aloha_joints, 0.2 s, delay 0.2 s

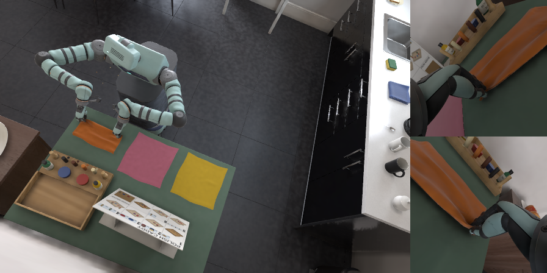R joints 113 67 -71 123 95 -102 115, 576 -115 820, 1 0 -100, 100 1 1, 0, tips 14 31 105, 18 41 105, 3 37 105. L joints 114 64 -72 123 96 -104 119, 575 103 821, 2 0 -100, -100 -2 -2, 0, tips 12 -32 106, 18 -44 106, 3 -39 106. Torso joints 49. Base. Camera 1064 553 2214, -45 1 -89, -35 92 19
[1.994, 1.125, -1.257, 2.141, 1.674, -1.823, 2.084, 0.00, 0.012, -0.032, 0.106, 0.018, -0.044, 0.106, 0.003, -0.039, 0.106, 1.970, 1.169, -1.241, 2.150, 1.665, -1.778, 2.004, 0.00, 0.014, 0.031, 0.105, 0.018, 0.041, 0.105, 0.003, 0.037, 0.105, 0.049, 0.000, 0.000, 0.000]

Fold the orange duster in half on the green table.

[1.994, 1.125, -1.257, 2.141, 1.674, -1.823, 2.084, 0.19, 0.012, -0.025, 0.104, 0.017, -0.055, 0.106, 0.003, -0.054, 0.105, 1.970, 1.169, -1.241, 2.150, 1.665, -1.778, 2.004, 0.17, 0.013, 0.026, 0.105, 0.018, 0.054, 0.106, 0.004, 0.054, 0.105, 0.049, 0.000, 0.000, 0.000]
